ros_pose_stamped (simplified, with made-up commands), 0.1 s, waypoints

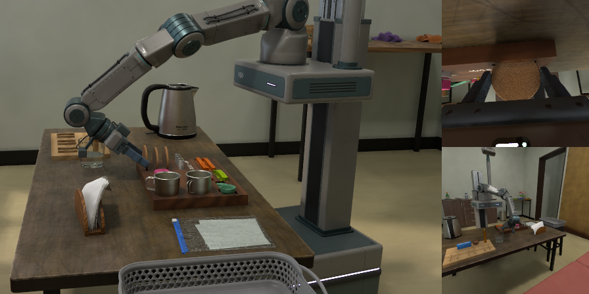R 528 39 56, -77 13 -62, -16 -99 0, 79. Base. Camera 985 1555 512, -41 -88 -26, -91 41 4
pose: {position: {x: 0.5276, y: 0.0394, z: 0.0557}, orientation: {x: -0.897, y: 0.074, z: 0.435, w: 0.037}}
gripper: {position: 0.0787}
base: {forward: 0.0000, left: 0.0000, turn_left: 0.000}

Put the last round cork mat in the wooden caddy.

pose: {position: {x: 0.5268, y: 0.0400, z: 0.0496}, orientation: {x: -0.896, y: 0.074, z: 0.435, w: 0.038}}
gripper: {position: 0.0917}
